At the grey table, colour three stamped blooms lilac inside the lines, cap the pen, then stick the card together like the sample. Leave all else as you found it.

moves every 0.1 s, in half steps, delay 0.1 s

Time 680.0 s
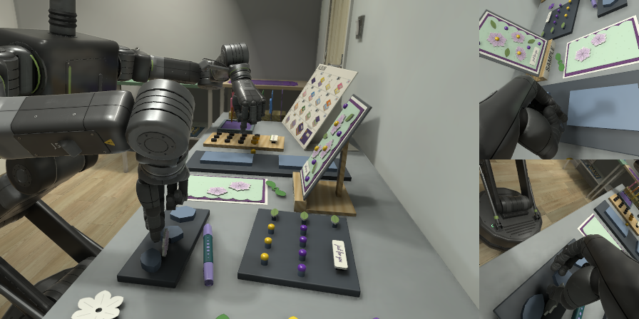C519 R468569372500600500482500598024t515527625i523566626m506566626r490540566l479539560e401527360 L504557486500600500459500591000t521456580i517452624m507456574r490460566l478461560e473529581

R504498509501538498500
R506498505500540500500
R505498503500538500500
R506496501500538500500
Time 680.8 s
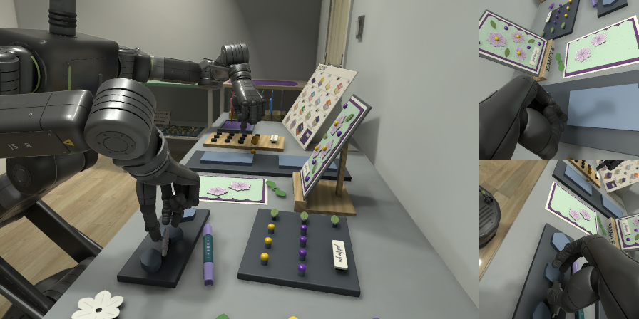C519 R471569373500600500536500593032t515523625i523570626m506570626r490540566l479539560e390527356 L504557486500600500459500591000t521456580i517452624m507456574r490460566l478461560e473529581

R505496498498538499500
R505496498498538499500
R506496497500538500500
R505498496501538498500
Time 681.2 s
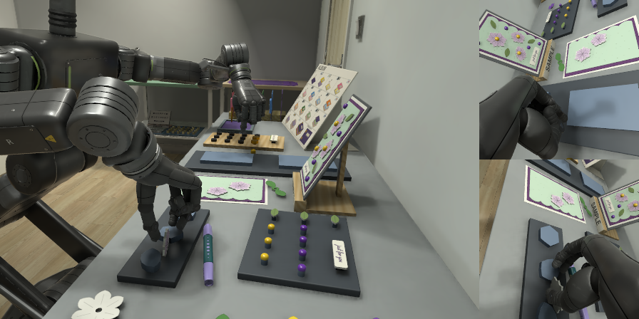C519 R472569372500600500562500578032t515523625i523570626m506570626r490540566l479539560e384527355 L504557486500600500459500591000t521456580i517452624m507456574r490460566l478461560e473529581

R505498496501538498500
R504498497500538500500
R505496496500538500500
R503498495498538499500
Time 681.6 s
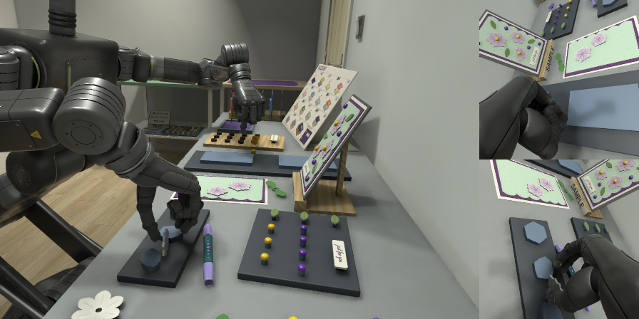C519 R473569371500600500579500561032t515523625i523570626m506570626r490540566l479539560e379526354 L504557486500600500459500591000t521456580i517452624m507456574r490460566l478461560e473529581

R501498494498540499500
R502498496500538500500e483490498
R503496495500538500500
R503496495500538500500
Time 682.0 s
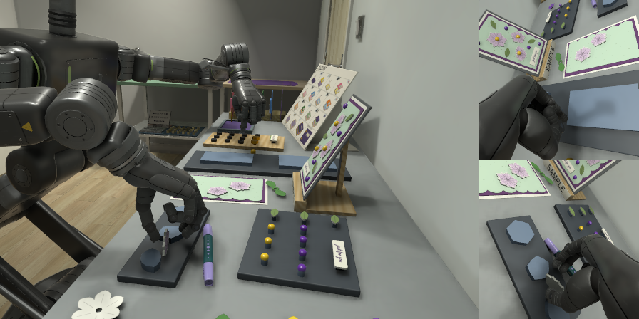C519 R474569369500600500594500534032t515523625i523570626m506570626r490540566l479539560e375524354 L504557486500600500459500591000t521456580i517452624m507456574r490460566l478461560e473529581

R501498494500538500500
R499496493498540499500
R498496495498536499500
R501496498501522498500
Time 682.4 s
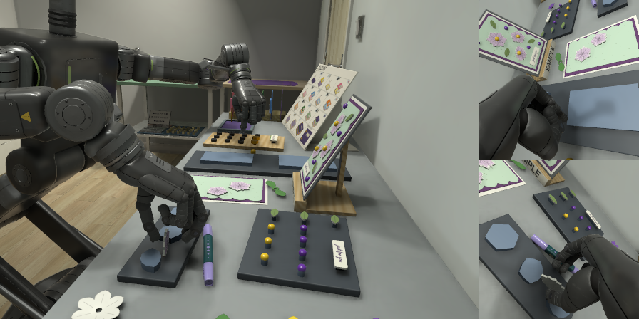C519 R474569368500600500600500510032t515523625i523570626m506570626r490540566l479539560e373524353 L504557486500600500459500591000t521456580i517452624m507456574r490460566l478461560e473529581

R500498500501510498500
hold
hold
hold
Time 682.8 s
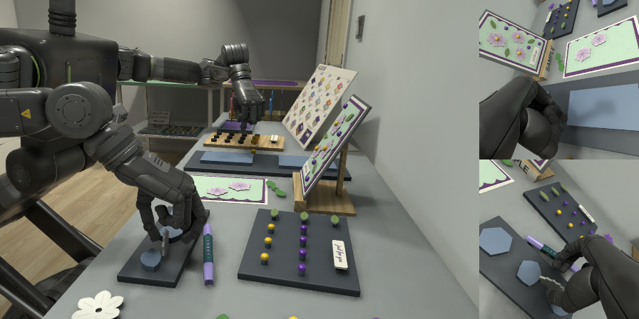C519 R474569368501600500600499507032t515523625i523570626m506570626r490540566l479539560e373524353 L504557486500600500459500591000t521456580i517452624m507456574r490460566l478461560e473529581

hold
hold
hold
hold
